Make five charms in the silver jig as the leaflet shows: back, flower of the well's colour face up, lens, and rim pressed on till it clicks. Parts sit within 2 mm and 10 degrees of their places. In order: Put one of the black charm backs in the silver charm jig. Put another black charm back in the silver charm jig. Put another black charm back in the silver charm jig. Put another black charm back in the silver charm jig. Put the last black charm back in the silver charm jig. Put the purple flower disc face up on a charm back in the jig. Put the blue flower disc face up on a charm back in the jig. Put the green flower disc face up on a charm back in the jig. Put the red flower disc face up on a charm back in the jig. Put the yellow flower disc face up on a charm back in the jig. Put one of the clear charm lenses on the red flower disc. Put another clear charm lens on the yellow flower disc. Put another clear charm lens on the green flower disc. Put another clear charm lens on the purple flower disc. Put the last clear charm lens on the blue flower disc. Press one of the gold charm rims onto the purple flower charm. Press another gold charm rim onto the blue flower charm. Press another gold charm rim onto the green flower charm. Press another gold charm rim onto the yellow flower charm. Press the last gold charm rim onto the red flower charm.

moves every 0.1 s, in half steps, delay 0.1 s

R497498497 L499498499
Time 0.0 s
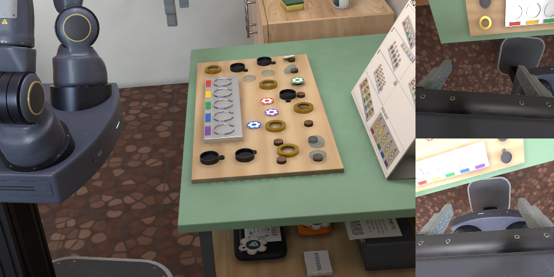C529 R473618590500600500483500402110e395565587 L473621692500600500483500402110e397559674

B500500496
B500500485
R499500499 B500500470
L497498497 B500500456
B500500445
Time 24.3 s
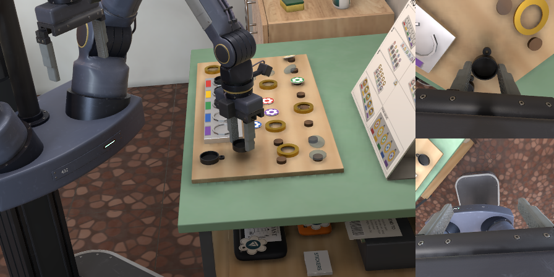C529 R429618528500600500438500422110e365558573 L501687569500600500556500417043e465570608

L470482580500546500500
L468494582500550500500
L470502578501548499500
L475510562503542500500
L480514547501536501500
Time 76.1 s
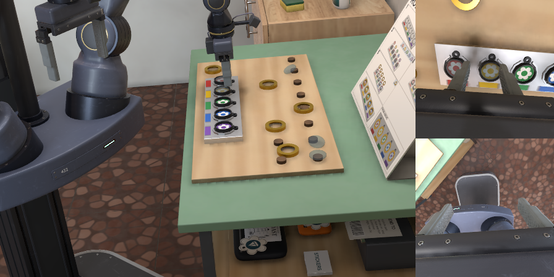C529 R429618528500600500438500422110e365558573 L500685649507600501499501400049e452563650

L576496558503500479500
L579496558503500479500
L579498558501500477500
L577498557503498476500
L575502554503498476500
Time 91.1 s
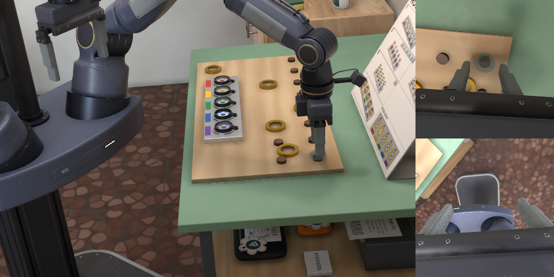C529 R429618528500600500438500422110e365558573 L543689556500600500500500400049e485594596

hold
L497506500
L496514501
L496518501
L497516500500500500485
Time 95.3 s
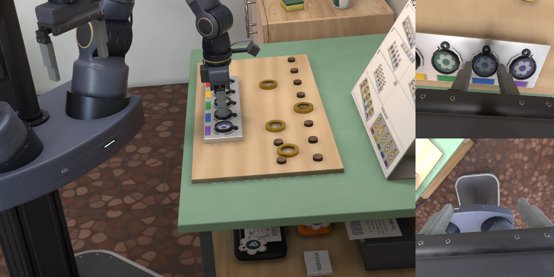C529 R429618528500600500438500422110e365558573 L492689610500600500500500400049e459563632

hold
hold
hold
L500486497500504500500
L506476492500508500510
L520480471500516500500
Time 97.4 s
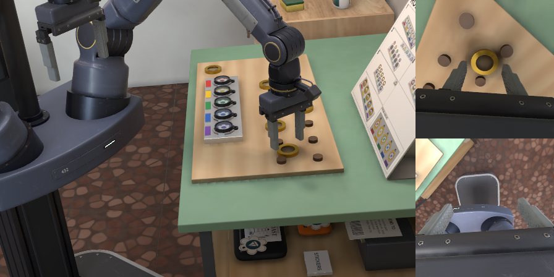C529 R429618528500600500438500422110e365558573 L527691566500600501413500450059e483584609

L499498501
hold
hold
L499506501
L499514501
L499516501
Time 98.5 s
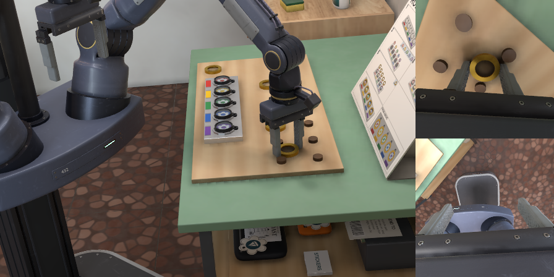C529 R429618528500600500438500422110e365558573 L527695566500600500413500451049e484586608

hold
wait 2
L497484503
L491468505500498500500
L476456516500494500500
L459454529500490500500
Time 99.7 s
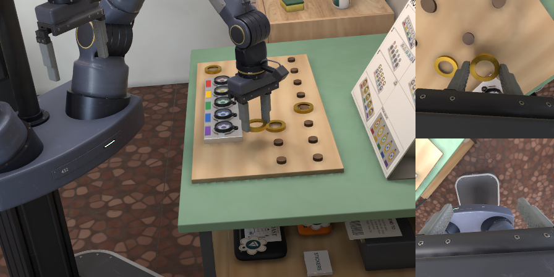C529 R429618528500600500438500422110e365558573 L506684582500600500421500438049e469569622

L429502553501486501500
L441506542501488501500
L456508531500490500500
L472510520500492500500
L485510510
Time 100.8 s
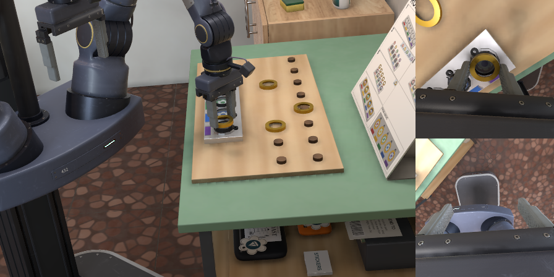C529 R429618528500600500438500422110e365558573 L492688593500600500429500430049e463565627

L499510499
L499508501
L499510501
L497514500
L497518500
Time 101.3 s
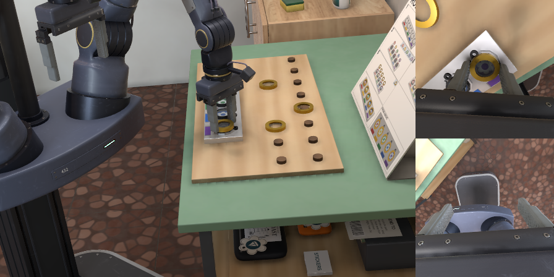C529 R429618528500600500438500422110e365558573 L492690593500600500429500430049e465566626

L499518501
L499518501
hold
hold
L499508501
L499500501
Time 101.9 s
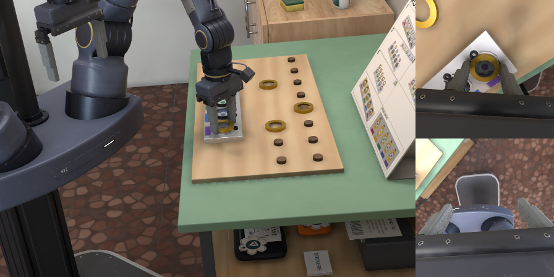C529 R429618528500600500438500422110e365558573 L492690593500600500429500430049e465566626

L499496501
L499492501
hold
hold
hold
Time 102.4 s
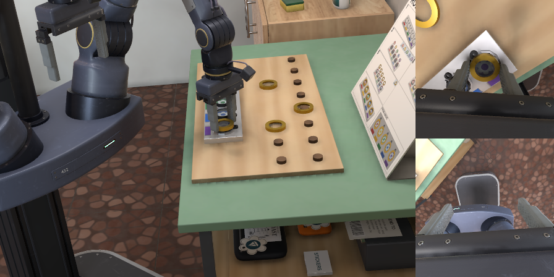C529 R429618528500600500438500422110e365558573 L492690593500600500429500430049e464566626

L497502500
L497506500500498500510
L497504500500498500509
hold
hold
hold
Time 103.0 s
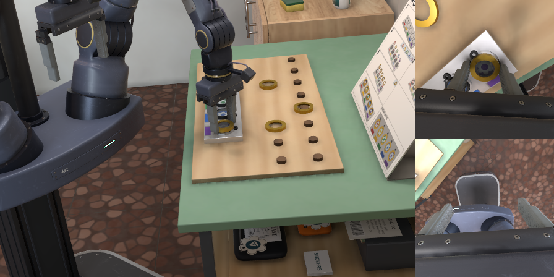C529 R429618528500600500438500422110e365558573 L492691593500600500429500429058e465566625

hold
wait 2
L499486501500498500500
L504474502500494500500
L530474503500482500500
L558480505500468500500
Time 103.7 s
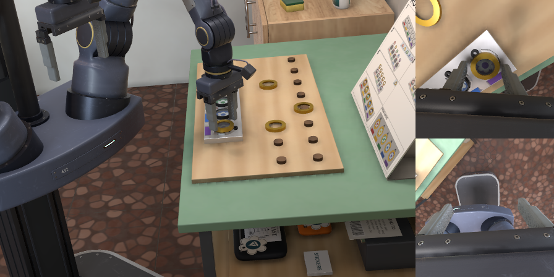C529 R429618528500600500438500422110e365558573 L493687593500600500432500427058e463565628

L577490509500454500500
L584496511500448500500
L583502512500446500500
L579508510501444499500
L562514506500450497500
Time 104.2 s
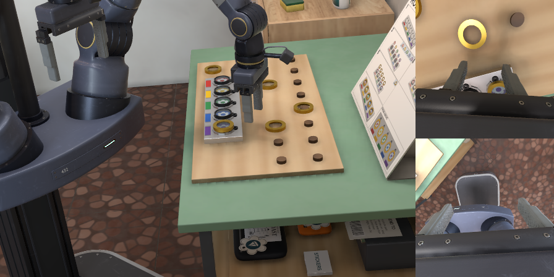C529 R429618528500600500438500422110e365558573 L515686596499600500471500404058e471570623

L542520505499460499500
L522518504499472499500
L510514502501482499500
L500506500
hold
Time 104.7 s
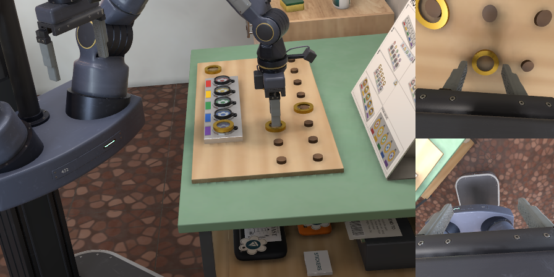C529 R429618528500600500438500422110e365558573 L523691597500600501500501400058e475574619

L497498500
hold
L497500500
L497506500
L497514500
L497518500
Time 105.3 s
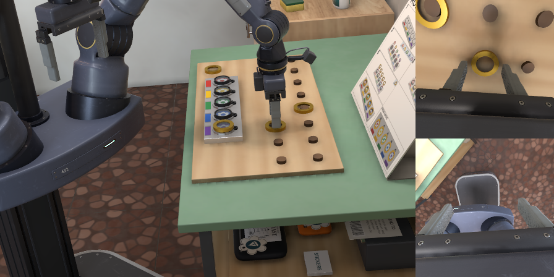C529 R429618528500600500438500422110e365558573 L523692597500600501499501400058e476575619

L497516500499500501481
L497510500
hold
L499500499
hold
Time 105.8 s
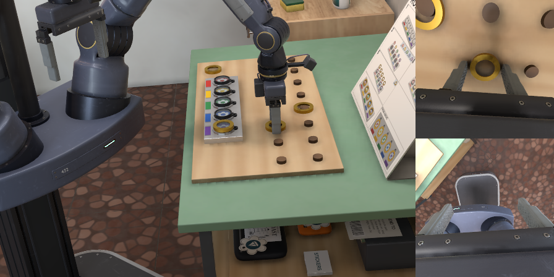C529 R429618528500600500438500422110e365558573 L523695596499600500499500400050e478576618

hold
hold
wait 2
L496484501
L490468504
L472456511
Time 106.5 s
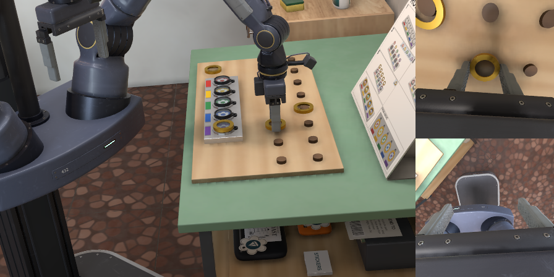C529 R429618528500600500438500422110e365558573 L523692597500600500499500400049e476574619

L452452521
L430462530
L414478536
L410492537
L417500536
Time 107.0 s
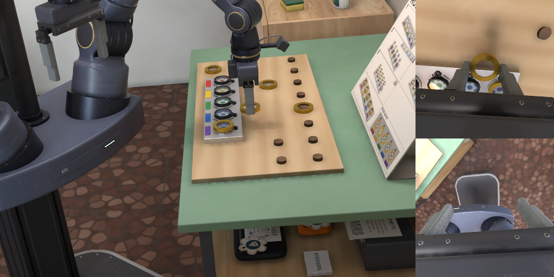C529 R429618528500600500438500422110e365558573 L504684604500600500499500400049e462564629

L430506530
L448508522
L467510514
L483510507
hold
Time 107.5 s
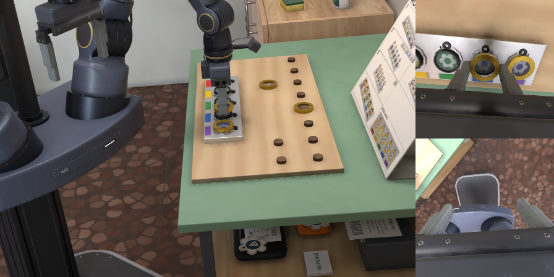C529 R429618528500600500438500422110e365558573 L492687610500600500499500400049e457562634

L497500500
L497498500
hold
L497500500
L497504500
L497508500
L497510500
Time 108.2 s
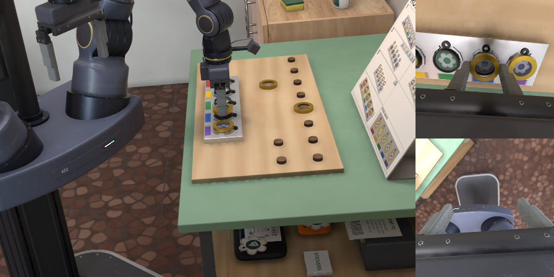C529 R429618528500600500438500422110e365558573 L492688610499600500499500400049e458563633

L499510501
L499510501
L497510500
L499512499
L499520499
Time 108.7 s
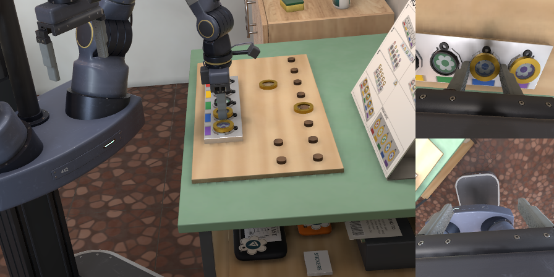C529 R429618528500600500438500422110e365558573 L492690610500600500500500400049e460563631

L497520500500500500500
hold
hold
L497510500
R500498500 L497500500
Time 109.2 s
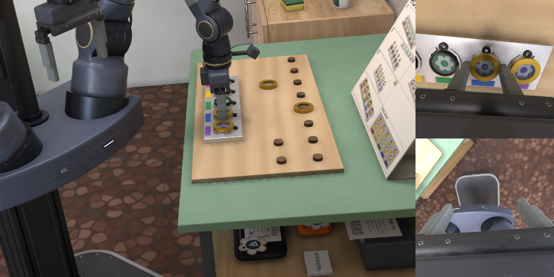C529 R429619528500600500438500422110e365558573 L492690610500600500500500400049e460564631

L497496500
L497492500
hold
hold
hold
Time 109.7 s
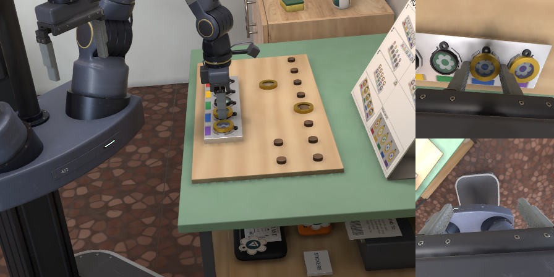C529 R429618528500600500438500422110e365558573 L492690610500600500499500400049e459563632

L500502500
L499506501500500500510
L499504501500500500509
hold
hold
hold
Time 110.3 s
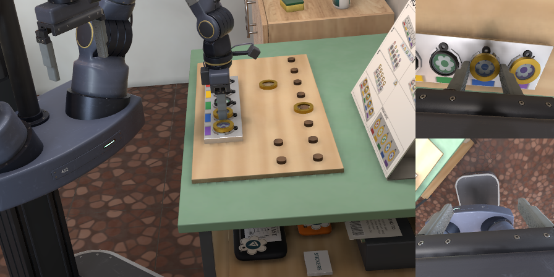C529 R429618528500600500438500422110e365558573 L492690610499600500500500400055e460564631

hold
hold
hold
L501484501
L510472502
L539474505
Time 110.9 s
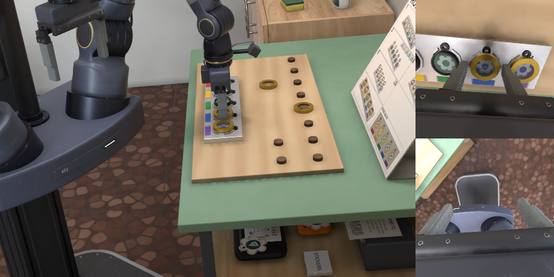C529 R429618528500600500438500422110e365558573 L493688610500600500500500400058e458563633

L570482510
L593490514
L602496516
L607498517
L608498516
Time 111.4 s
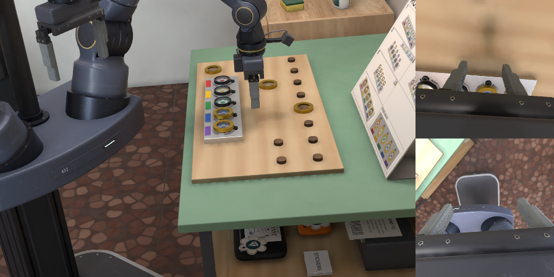C529 R429618528500600500438500422110e365558573 L518685614499600500500500400058e469568630

L602502516500500497500
L593506514
L574514511
L552520507
L529520506
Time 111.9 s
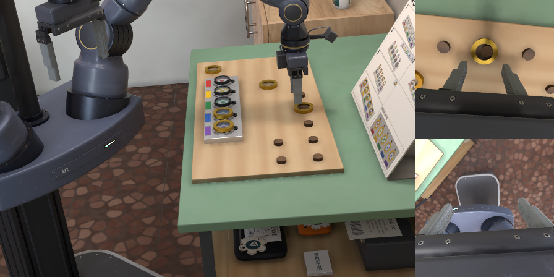C529 R429618528500600500438500422110e365558573 L541688617500600500500500400058e482579627

L513514502
L501506499
hold
hold
hold
L497506500
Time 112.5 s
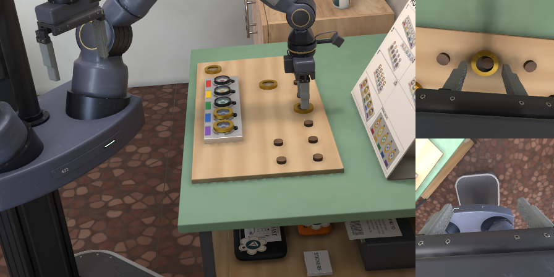C529 R429618528500600500438500422110e365558573 L543691618500600500500500400058e484581627

L496516498
L496518498
L497514500500500500481
L497510500
hold
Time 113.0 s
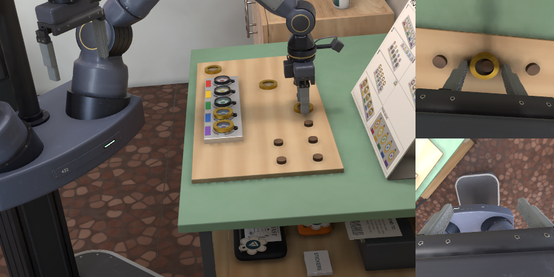C529 R429618528500600500438500422110e365558573 L543695617500600500499500400058e486583626

hold
L497498500
hold
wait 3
L496484501
L491470502
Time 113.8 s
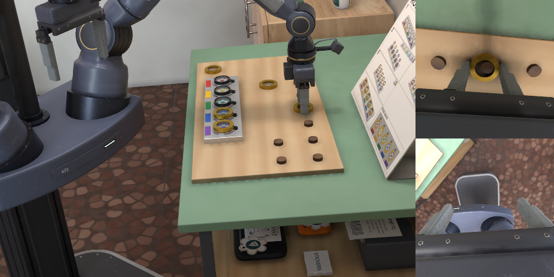C529 R429618528500600500438500422110e365558573 L542694617500600500499500400049e485582627

L474458504
L456454507
L433460512
L413474516
L407488516
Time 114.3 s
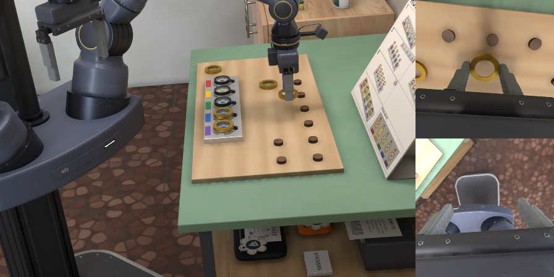C529 R429618528500600500438500422110e365558573 L528685620501600500500500400049e473571632

L407494516
L407498519
L408498517
L410500516
L417502515
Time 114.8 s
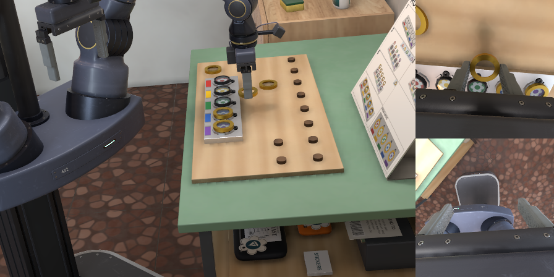C529 R429618528500600500438500422110e365558573 L504684624501600500499500400049e459563639

L430506514
L447508510
L470510505
L484508503
L491504502
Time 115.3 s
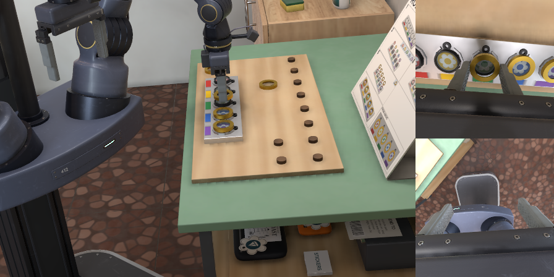C529 R429618528500600500438500422110e365558573 L492687627500600500499500400049e454562643

L497500500
hold
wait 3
L497504500
L497510500
L499512499
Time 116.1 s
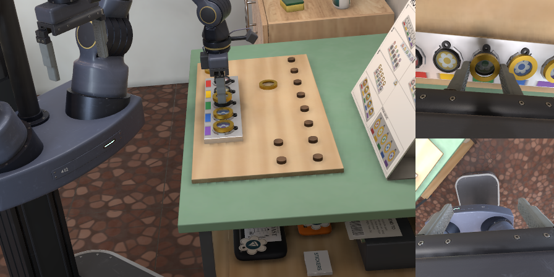C529 R429618528500600500438500422110e365558573 L492688627500600500500500400049e455562642

L497510500
L499510501
L499510501
L497512500
L497520500
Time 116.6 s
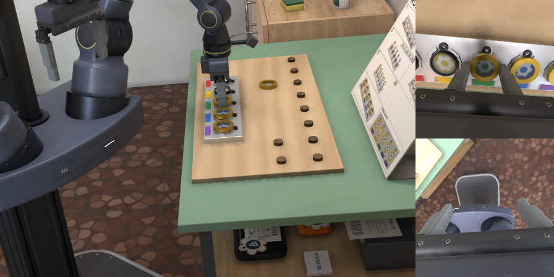C529 R429618528500600500438500422110e365558573 L492690627500600500499500400049e457563640

hold
hold
hold
L499508501
L499500501
L497496500
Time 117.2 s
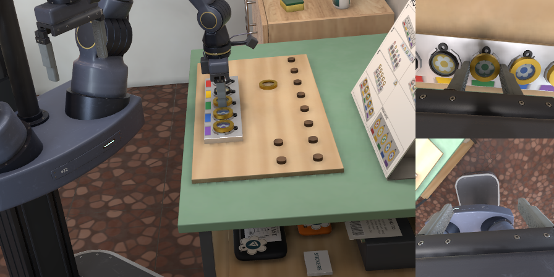C529 R429618528500600500438500422110e365558573 L492691627500600500499500400049e457563640

L497492500
hold
hold
hold
L499502501
L499506501500500500510
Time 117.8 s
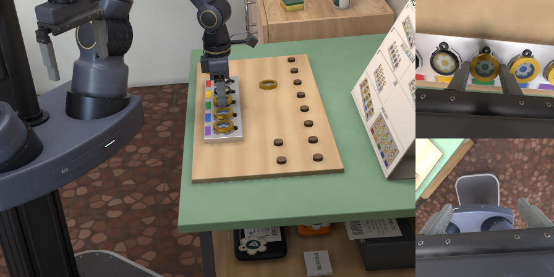C529 R429618528500600500438500422110e365558573 L492690627500600500500500400049e457563640

L499504499500500500509
hold
hold
hold
hold
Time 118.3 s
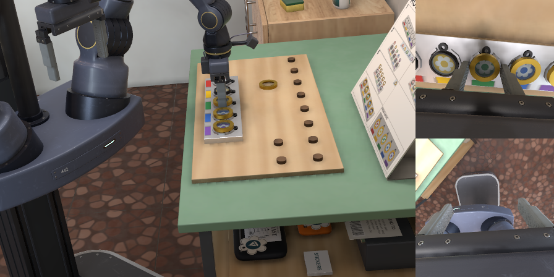C529 R429618528500600500438500422110e365558573 L492691627500600500499500400058e458563640

hold
hold
L500486503
L504474507
L523472523
L543480542
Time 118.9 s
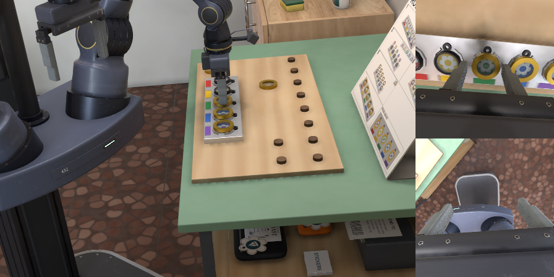C529 R429618528500600500438500422110e365558573 L494687629500600500499500400058e454562643

L558488556
L567494563
L570498566
L570500566
L567502563
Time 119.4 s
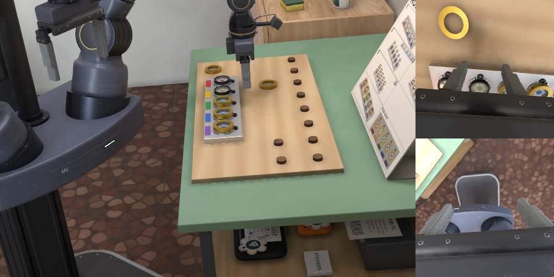C529 R429618528500600500438500422110e365558573 L512685646500600500499500400058e463566643

L559506557
L547514547
L529520530
L512518513
L501514504
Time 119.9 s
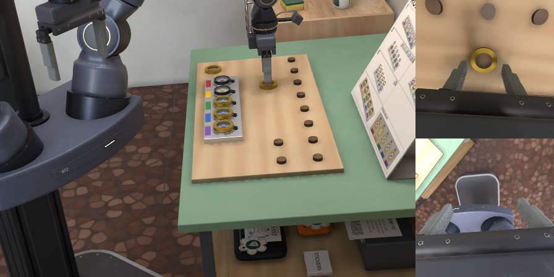C529 R429618528500600500438500422110e365558573 L523690657499600500499500400058e473573644

L499506499
hold
L497498500
hold
L497500500
L497506500
L497514500
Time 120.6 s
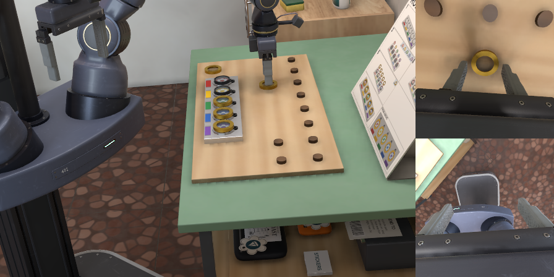C529 R429618528500600500438500422110e365558573 L524691656500600500499500400058e474573644

L497516500
L497514500500500500481
L497510500
hold
hold
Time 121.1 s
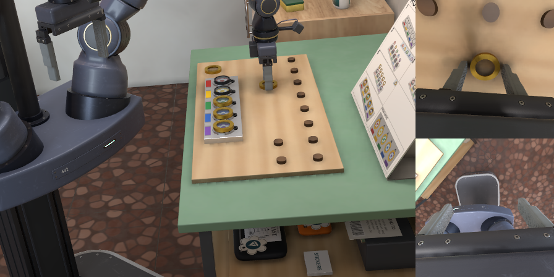C529 R429618528500600500438500422110e365558573 L523695657500600500500500400057e476575644

hold
hold
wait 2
L496484498
L490470495
L472456490
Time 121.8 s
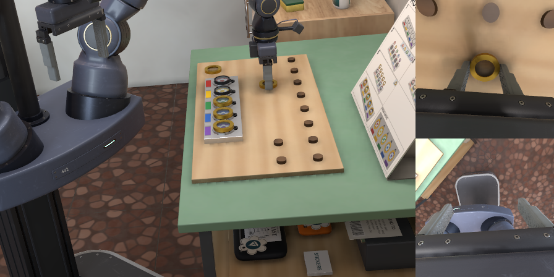C529 R429618528500600500438500422110e365558573 L523693656500600500499500400049e474573644

L450452483
L428460473
L413478465
L409492464
L415500468
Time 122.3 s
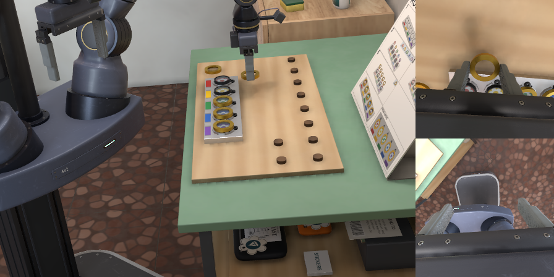C529 R429618528500600500438500422110e365558573 L507684649500600500499500400049e456564646

L428504473
L446508478
L467510487
L482508495
L493504498
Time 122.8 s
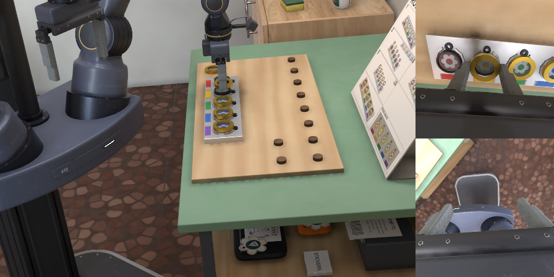C529 R429618528500600500438500422110e365558573 L492686644500600500500500400049e451562648

hold
hold
hold
L499504499
L499510499
L497512500
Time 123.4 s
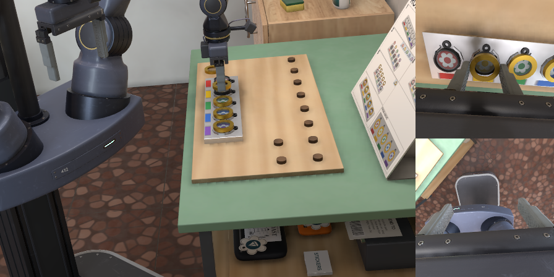C529 R429618528500600500438500422110e365558573 L492688644500600500499500400049e452562647

L497510500
L497508500
L497510500
L497512500
L497518500
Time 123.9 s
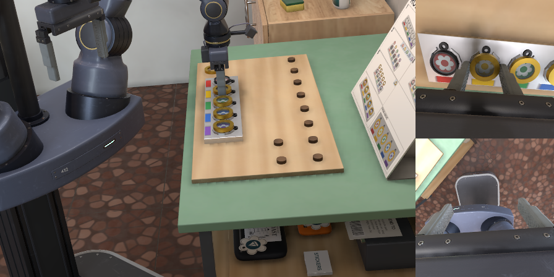C529 R429618528500600500438500422110e365558573 L492690644500600500500500400049e455563646

L497520500500500500500
L497518500
hold
hold
L497508500
L497500500
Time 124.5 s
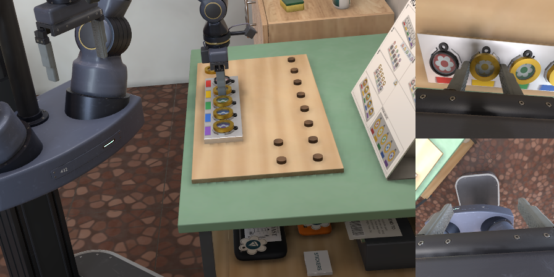C529 R429618528500600500438500422110e365558573 L492690644501600500500500400049e455563646

L497496500
L497492500
hold
hold
hold
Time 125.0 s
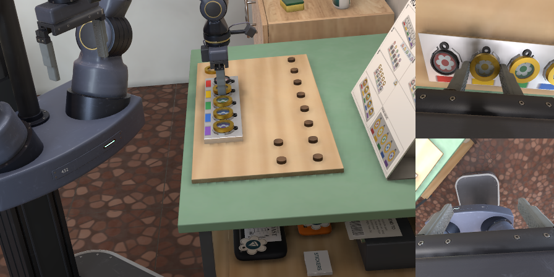C529 R429618528500600500438500422110e365558573 L492690644500600500500500400049e454562647

L499502499
L499506499500500500510
L497504500500500500509
hold
hold
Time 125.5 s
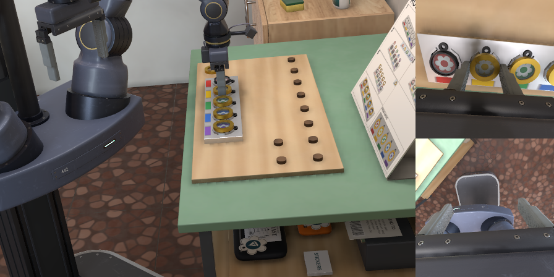C529 R429618528500600500438500422110e365558573 L492690644500600500500500400049e455563646

hold
hold
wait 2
L499486501
L498474510
L494474538
